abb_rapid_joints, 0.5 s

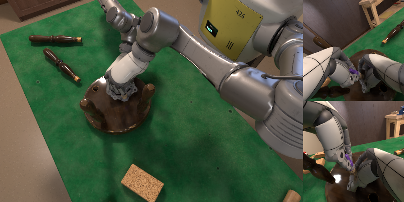R joints 69 54 -59 123 -139 58 -59, 572 16 41, 13 76 -64, 99 -17 0, 7, tips 17 35 122, 19 67 124, 7 48 68, -11 46 60. L joints 107 48 -89 128 67 -81 109, 570 13 93, 1 0 -100, -100 -4 -1, 2, tips 17 -39 133, 17 -66 135, 7 -49 68, -11 -47 61. Torso joints 579. Camera 698 327 640, -29 -37 -88, -83 56 4
T_ROB_R: MoveAbsJ [69.0,53.8,-58.6,123.2,-139.0,58.2,-59.4], vmax, fine, tool0;
T_ROB_R: g_MoveTo 6.7;
T_ROB_R: Set_thumb [17.1,34.9,121.9];
T_ROB_R: Set_index [18.8,67.3,123.9];
T_ROB_R: Set_middle [7.0,48.3,68.0];
T_ROB_R: Set_ring [-10.8,46.5,60.3];
T_ROB_L: MoveAbsJ [106.7,47.8,-89.2,128.4,67.4,-81.2,109.4], vmax, fine, tool0;
T_ROB_L: g_MoveTo 2.1;
T_ROB_L: Set_thumb [16.8,-39.4,133.2];
T_ROB_L: Set_index [16.9,-66.2,134.9];
T_ROB_L: Set_middle [7.2,-49.1,67.5];
T_ROB_L: Set_ring [-10.7,-46.7,60.6];
Set_torso [579.0];

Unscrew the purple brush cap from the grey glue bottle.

T_ROB_R: MoveAbsJ [68.5,53.3,-59.0,123.0,-139.9,58.1,-59.3], vmax, fine, tool0;
T_ROB_R: g_MoveTo 0.0;
T_ROB_R: Set_thumb [21.1,66.8,106.3];
T_ROB_R: Set_index [24.9,35.6,103.1];
T_ROB_R: Set_middle [7.0,48.3,68.4];
T_ROB_R: Set_ring [-10.8,46.4,60.5];
T_ROB_L: MoveAbsJ [107.5,46.2,-89.1,127.2,70.0,-84.5,114.3], vmax, fine, tool0;
T_ROB_L: g_MoveTo 0.0;
T_ROB_L: Set_thumb [22.2,-80.1,109.9];
T_ROB_L: Set_index [26.1,-22.2,108.6];
T_ROB_L: Set_ring [-10.6,-46.8,60.6];
